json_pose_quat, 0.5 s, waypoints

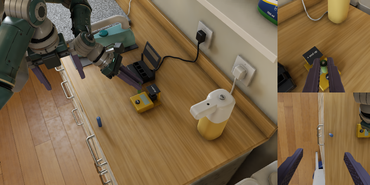R 288 43 283, 1 13 -99, 78 62 9, 80. L 431 219 116, 72 10 -69, 15 -99 1, 13. Camera 614 -315 774, -20 59 -78, 95 30 -2
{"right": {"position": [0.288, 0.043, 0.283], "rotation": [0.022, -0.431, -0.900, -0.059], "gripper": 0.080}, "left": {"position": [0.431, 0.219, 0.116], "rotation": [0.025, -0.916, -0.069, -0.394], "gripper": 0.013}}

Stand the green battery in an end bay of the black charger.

{"right": {"rotation": [0.021, -0.431, -0.900, -0.059]}, "left": {"position": [0.415, 0.338, 0.100], "rotation": [0.096, -0.893, -0.220, -0.380], "gripper": 0.000}}
